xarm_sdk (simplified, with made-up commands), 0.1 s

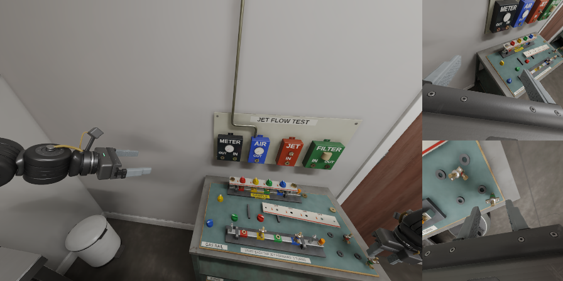R 248 -637 96, 0 0 -100, -48 -87 0, 47. L 535 181 387, 48 -73 -49, -83 -56 1, 110. Base. Camera 138 -12 714, 83 -11 -55, -14 -99 0
right.set_servo_cartesian([247.7, -637.4, 95.5, -179.9, 0.0, -29.0])
right.set_gripper_position(361)
left.set_servo_cartesian([535.0, 180.5, 386.7, 178.5, -60.8, -54.6])
left.set_gripper_position(850)
base.move(0.0, 0.0, 0.0)

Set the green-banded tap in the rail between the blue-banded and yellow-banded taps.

right.set_servo_cartesian([248.0, -637.4, 82.2, -179.9, 0.1, -29.5])
left.set_servo_cartesian([535.1, 180.6, 386.7, 178.5, -60.8, -54.6])
base.move(0.1, 0.0, 0.0)
